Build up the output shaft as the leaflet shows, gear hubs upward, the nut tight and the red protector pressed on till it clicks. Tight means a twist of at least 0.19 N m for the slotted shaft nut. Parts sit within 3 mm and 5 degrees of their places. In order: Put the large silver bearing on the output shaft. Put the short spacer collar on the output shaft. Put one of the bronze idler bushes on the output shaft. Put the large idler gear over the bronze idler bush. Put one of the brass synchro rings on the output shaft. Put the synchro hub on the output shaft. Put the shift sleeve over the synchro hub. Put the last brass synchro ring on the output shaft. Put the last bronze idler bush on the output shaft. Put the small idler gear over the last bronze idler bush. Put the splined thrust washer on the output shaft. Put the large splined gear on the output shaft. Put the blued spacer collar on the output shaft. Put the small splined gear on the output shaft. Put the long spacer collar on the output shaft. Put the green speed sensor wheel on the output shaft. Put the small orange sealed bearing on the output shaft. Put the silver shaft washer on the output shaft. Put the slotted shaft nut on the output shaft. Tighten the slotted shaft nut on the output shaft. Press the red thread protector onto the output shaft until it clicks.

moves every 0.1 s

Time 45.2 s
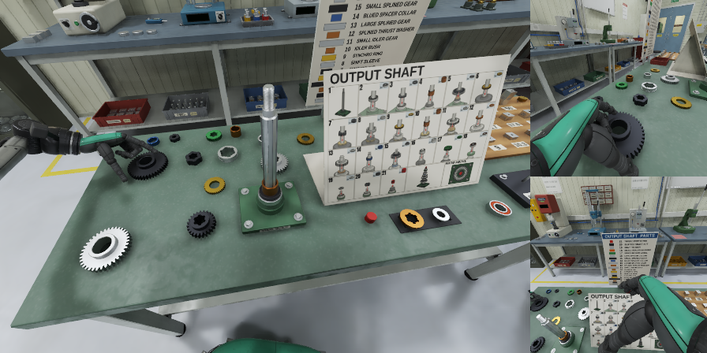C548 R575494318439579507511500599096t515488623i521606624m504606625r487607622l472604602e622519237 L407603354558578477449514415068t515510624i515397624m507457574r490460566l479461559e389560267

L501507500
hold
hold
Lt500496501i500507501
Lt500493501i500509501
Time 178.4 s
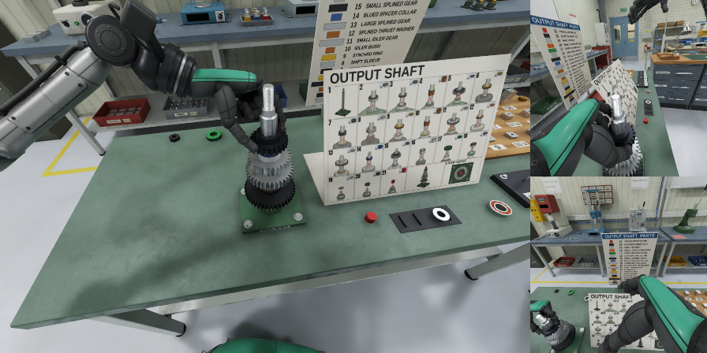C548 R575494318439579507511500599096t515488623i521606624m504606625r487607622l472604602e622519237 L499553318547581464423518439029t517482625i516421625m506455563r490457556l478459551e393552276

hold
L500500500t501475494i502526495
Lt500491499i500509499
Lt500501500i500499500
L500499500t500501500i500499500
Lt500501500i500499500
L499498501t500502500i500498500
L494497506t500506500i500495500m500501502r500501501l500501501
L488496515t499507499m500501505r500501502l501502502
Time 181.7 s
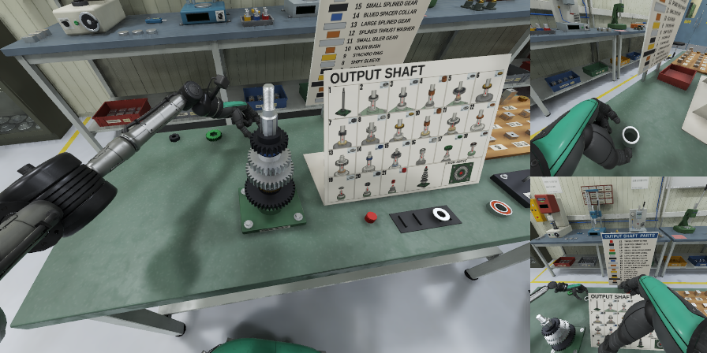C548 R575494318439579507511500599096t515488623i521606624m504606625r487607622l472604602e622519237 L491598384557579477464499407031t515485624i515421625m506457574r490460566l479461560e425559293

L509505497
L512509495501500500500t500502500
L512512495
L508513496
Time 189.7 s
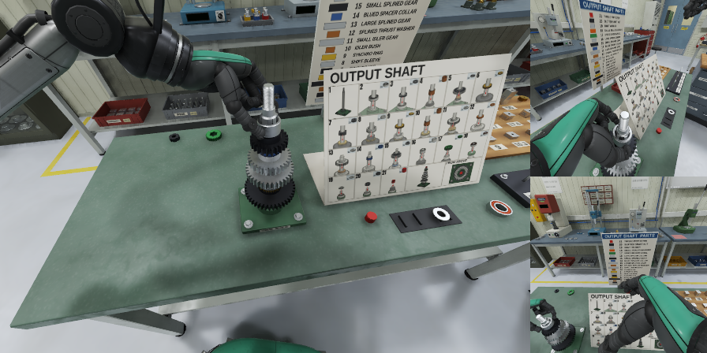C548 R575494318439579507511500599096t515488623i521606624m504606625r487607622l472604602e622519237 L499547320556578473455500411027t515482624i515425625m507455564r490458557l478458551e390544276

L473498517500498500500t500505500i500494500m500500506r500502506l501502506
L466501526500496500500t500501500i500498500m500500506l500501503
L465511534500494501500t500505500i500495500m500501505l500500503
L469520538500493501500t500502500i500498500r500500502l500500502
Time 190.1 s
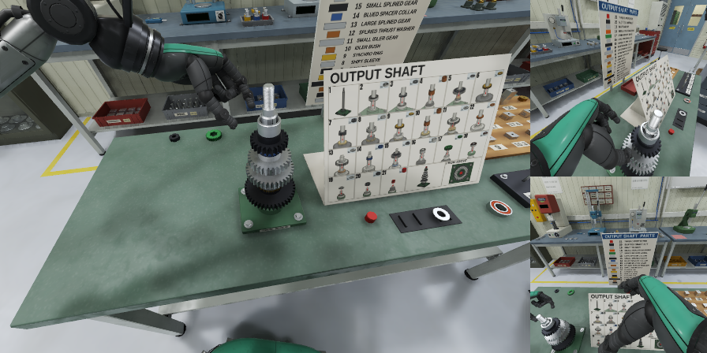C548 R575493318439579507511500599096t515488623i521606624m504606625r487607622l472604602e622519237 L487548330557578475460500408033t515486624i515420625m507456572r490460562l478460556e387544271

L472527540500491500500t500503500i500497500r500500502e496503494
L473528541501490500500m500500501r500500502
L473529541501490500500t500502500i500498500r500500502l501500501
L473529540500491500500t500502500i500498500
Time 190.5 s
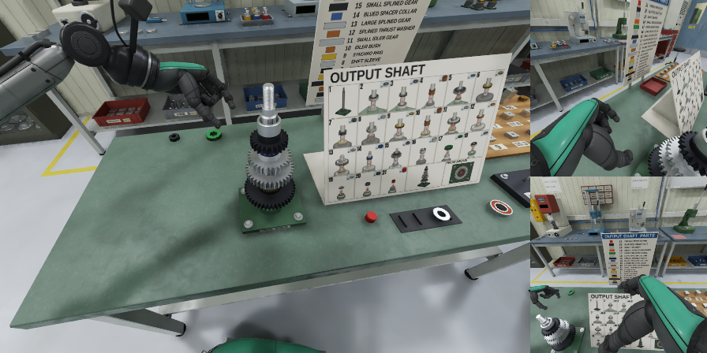C548 R575493318439579507511500599096t515488623i521606624m504606625r487607622l472604602e622519237 L476559347559579483472500404037t515489624i515417625m507456574r490460565l478460558e386546270

L473529540500491501500
L473528541500490501500t500502500l500501501
L473528541500490500500i500499500
L473528541501490500500i500499500
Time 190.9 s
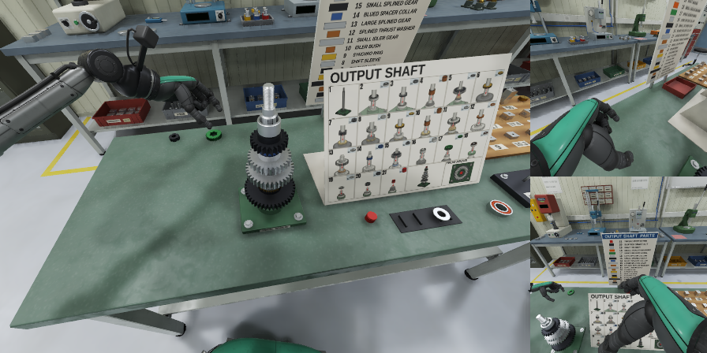C548 R575493318439579507511500599096t515488623i521606624m504606625r487607622l472604602e622519237 L465571364561579490484500401040t515491624i515416625m507456574r490460566l479461559e389550272

L473528540501490500500i500499500
L474528540501490501500t500501500i500499500
L475529539500490501500i500499500e516506514
L476530537500491500500t500501500i500499500e518506515
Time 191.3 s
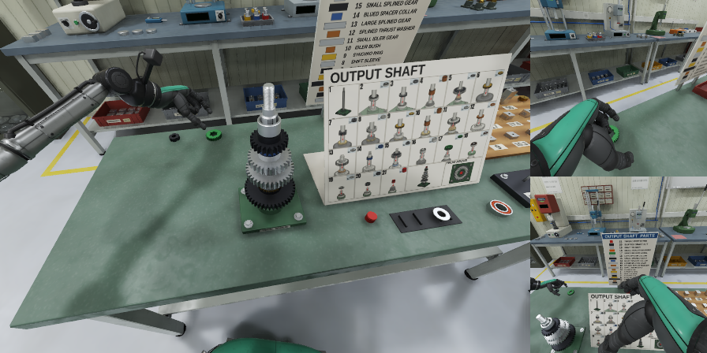C548 R575493318439579507511500599096t515488623i521606624m504606625r487607622l472604602e622519237 L454583380561579498497500400041t515492625i515415625m507456574r490460566l478461560e395553277

L480531531500492500500
L485532524501494500500
L492528514
L496522507501498500500
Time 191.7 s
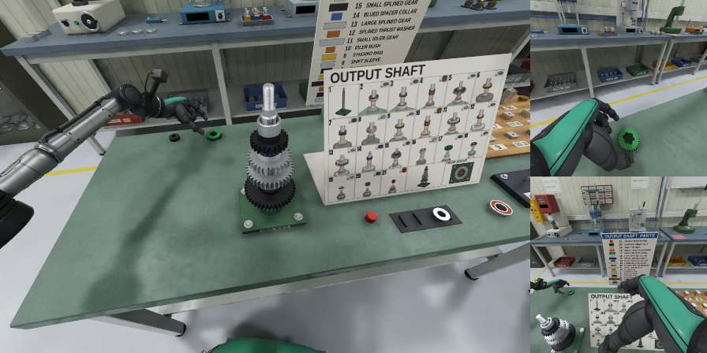C548 R575493318439579507511500599096t515488623i521606624m504606625r487607622l472604602e622519237 L447596391561579502504500400042t515492625i515414625m507456574r490460566l478461560e401557282

L499511502
hold
L501499500
hold
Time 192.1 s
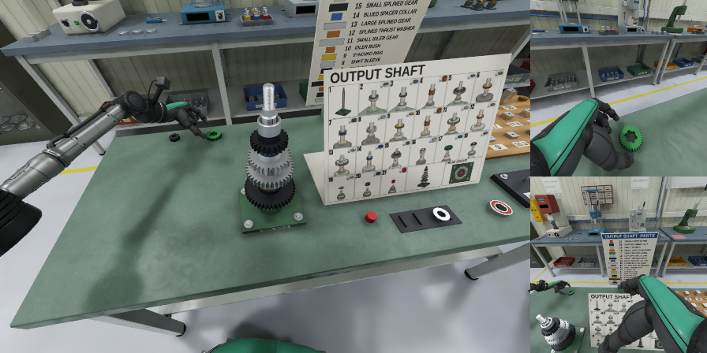C548 R575493318439579507511500599096t515488623i521606624m504606625r487607622l472604602e622519237 L447599391561579503506500400042t515492625i515414625m507456574r490460566l478461560e402558282

hold
hold
hold
L504503500t500503500i500497500
L509506500
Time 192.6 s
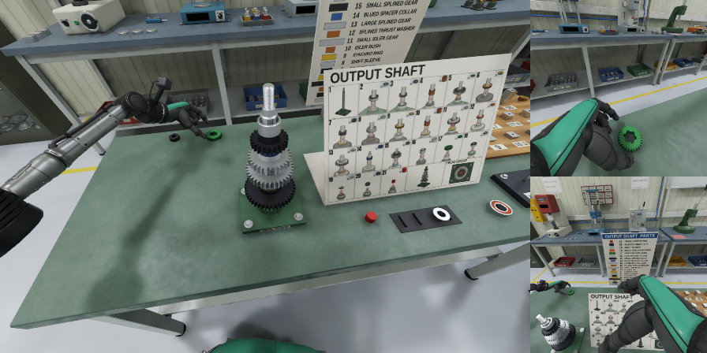C548 R575493318439579507511500599096t515488623i521606624m504606625r487607622l472604602e622519237 L448600391561579504505500400044t515494625i515413625m507456574r490460566l478461560e403559282

L513511500
L513513500
L510514500
L505511500500499500500
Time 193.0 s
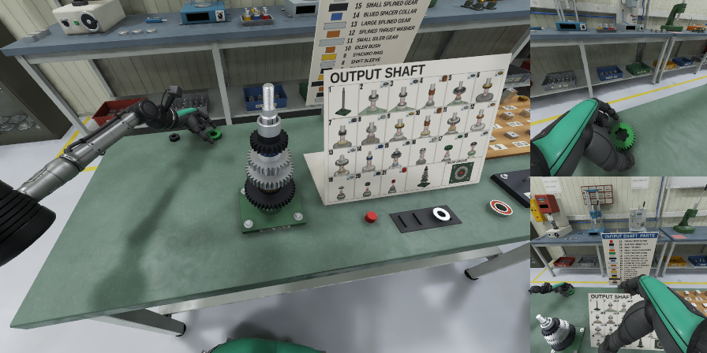C548 R575493318439579507511500599096t515488623i521606624m504606625r487607622l472604602e622519237 L453605392561579503506500400046t515495625i515411625m507456574r490460566l478461560e405561283

hold
L500501499
hold
Lt500496500i500505500
hold
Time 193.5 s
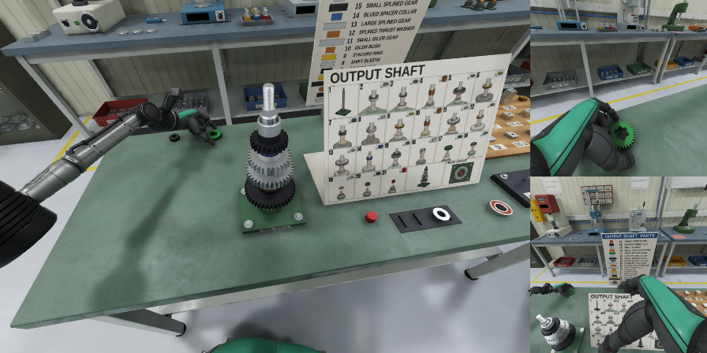C548 R575493318439579507511500599096t515488623i521606624m504606625r487607622l472604602e622519237 L453605391561579504506500400045t515495625i515412625m507456574r490460566l478461560e405561283

Li500505500
Lt499496500i500505500
Li500505500
Lt499496500i500505500
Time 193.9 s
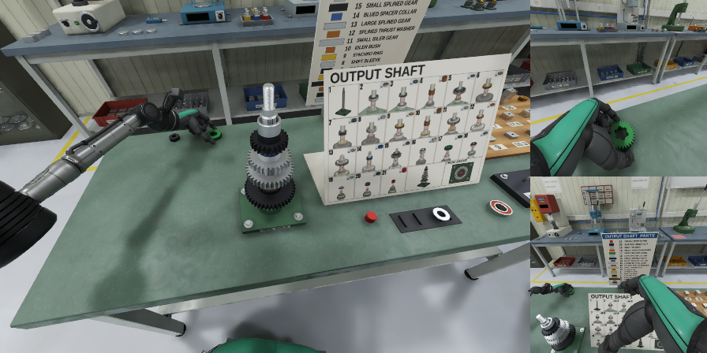C548 R575493318439579507511500599096t515488623i521606624m504606625r487607622l472604602e622519237 L453605391561579504506500400038t516491625i515419625m507456574r490460566l478461560e405561283

Lt499496500i500505500
Li500505500
Lt499496500i500505500
Lt499500500i500501500
Lt500493499i501507499m500500499r500500499l501500499
Lt500486499i501514498m500500497r500500497l501500497
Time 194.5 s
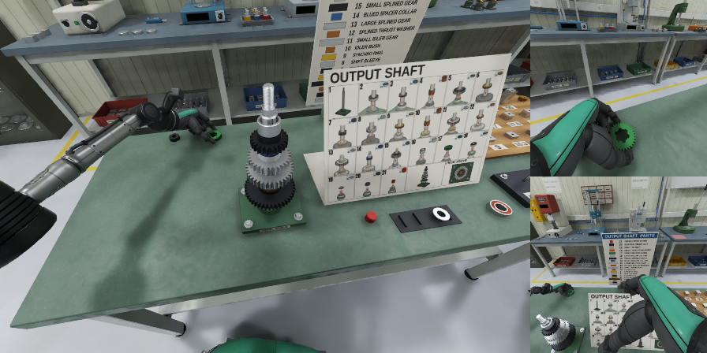C548 R575493318439579507511500599096t515488623i521606624m504606625r487607622l472604602e622519237 L453605391561579504506500400033t516489625i515423625m507456574r490460566l479461559e405561283

Lt500480497i501518496
Lm500500497r500500497l501500497
Lt500479497i502519496m500500497r500500497l501500497
Lm500500497
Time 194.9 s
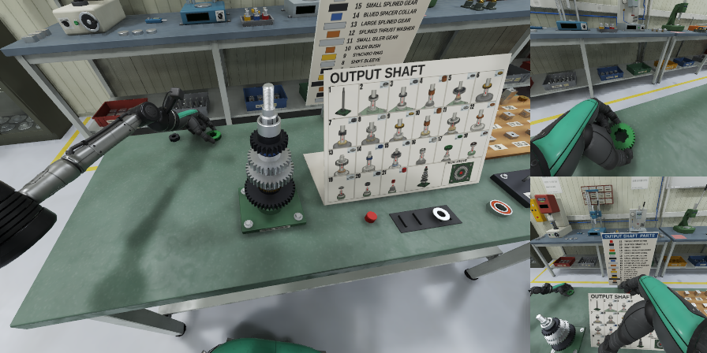C548 R575493318439579507511500599096t515488623i521606624m504606625r487607622l472604602e622519237 L453605391561579504506500400031t516487624i515425625m507456570r490460562l479461555e405561283

Lm500500497r500500497l500500498
L500495500
L501486500m500500497r500499497l500499498
L503473496500501500500
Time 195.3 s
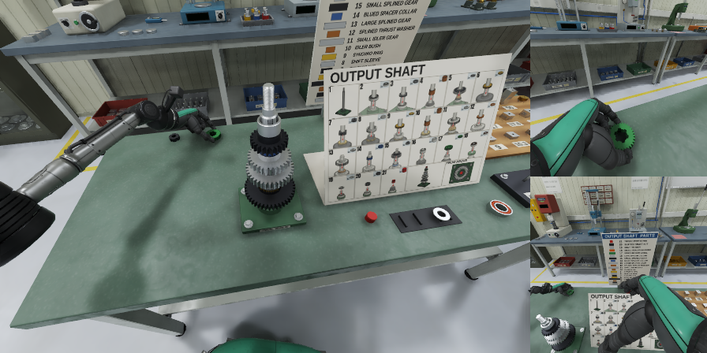C548 R575493318439579507511500599096t515488623i521606624m504606625r487607622l472604602e622519237 L453603391561579504506500400031t515487624i515425625m507456567r490460559l479461553e405561282

L506462488500503500500t502480497m500500497
L512457479500504500500r499499499l500499499e479483490
L517457470500506500500
L520460464500507500500m500499499r500499499
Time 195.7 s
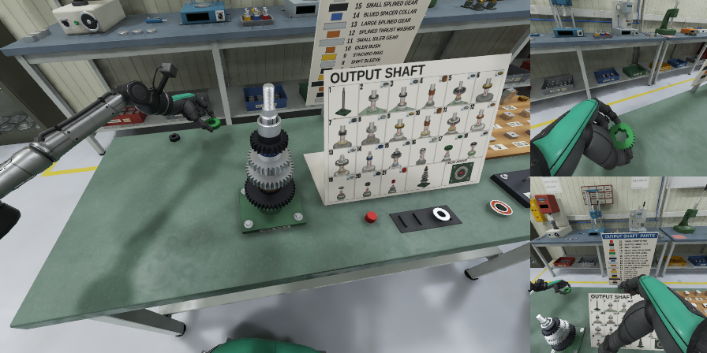C548 R575493318439579507511500599096t515488623i521606624m504606625r487607622l472604602e622519237 L457588384561579501502500400031t515487624i515425625m507456564r490459557l479459552e397555279

L521460462500508500500
L521460461500508500500
L522460461499508499500r499499499l500499499
L522461461499508499500
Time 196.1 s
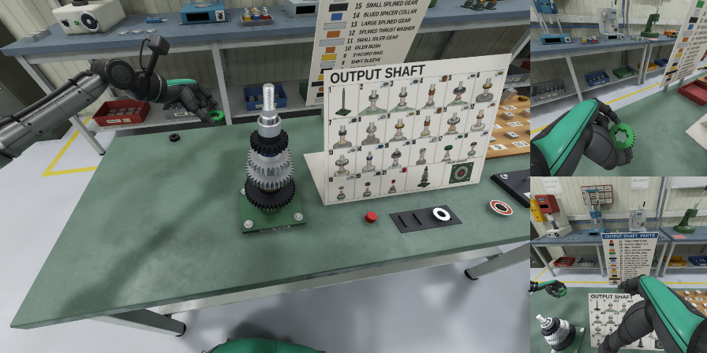C548 R575494318439579507511500599096t515488623i521606624m504606625r487607622l472604602e622519237 L466572368561579495492501400031t515487624i515425625m507455563r490458556l478459551e390550274

L522460462499508500500
L521460462500508500500
L521460462500508500500e494487496
L521460462499508500500e496485499
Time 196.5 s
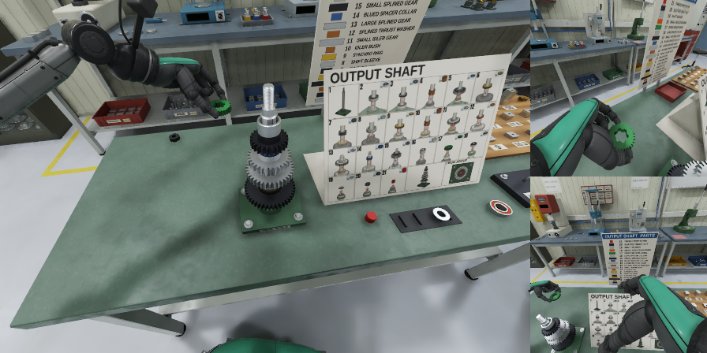C548 R575494318439579507511500599096t515488623i521606624m504606625r487607622l472604602e622519237 L474556353560579489482501402031t515487624i515425625m507455563r490458556l478458551e387545271

L522460462499508500500
L522461462499508499500
L522460462500508499500
L521461463500507500500
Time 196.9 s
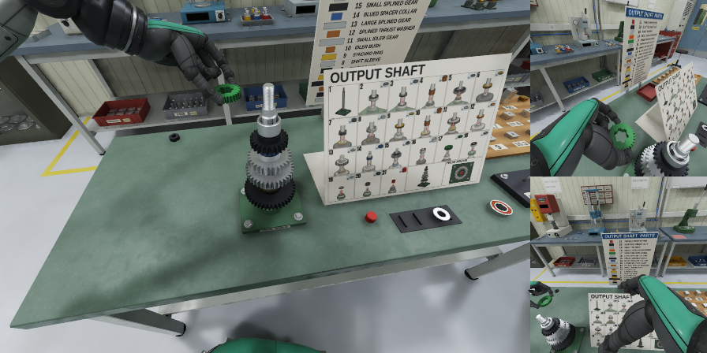C548 R575493318439579507511500599096t515488623i521606624m504606625r487607622l472604602e622519237 L482540337559579483472500404031t515487624i515425625m507455563r490458556l478458551e387540272

L520463464500507500500
L517468470499506500500
L512477478499505500500
L507486487
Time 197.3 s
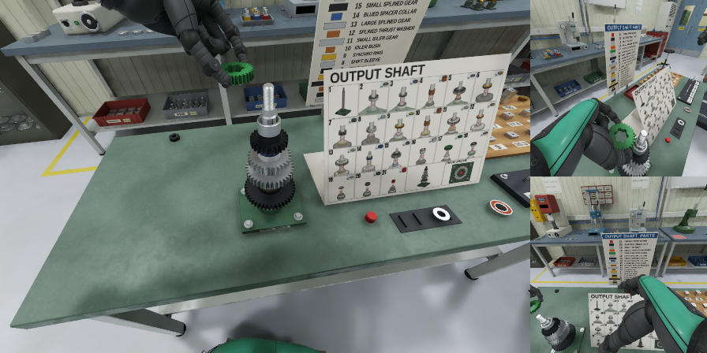C548 R575493318439579507511500599096t515488623i521606624m504606625r487607622l472604602e622519237 L489528324557579478464500407031t515487624i515425625m507455563r490458556l478458551e390537276

hold
hold
L500500500
hold
hold
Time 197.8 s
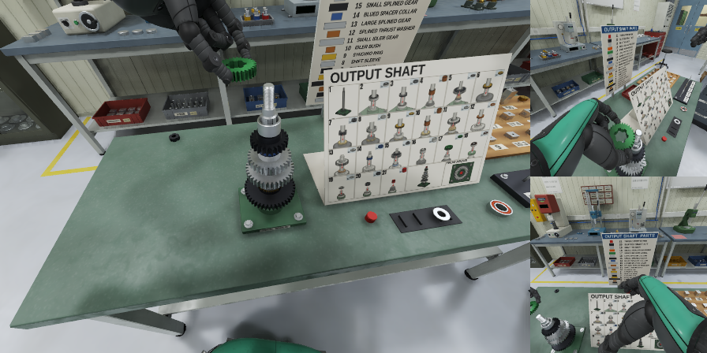C548 R575493318439579507511500599096t515488623i521606624m504606625r487607622l472604602e622519237 L490526323557579478464500407031t515487624i515425625m507455563r489458556l478458551e390536276

L508500498
L516501496
L525502493499501500500
L526506492e511498511
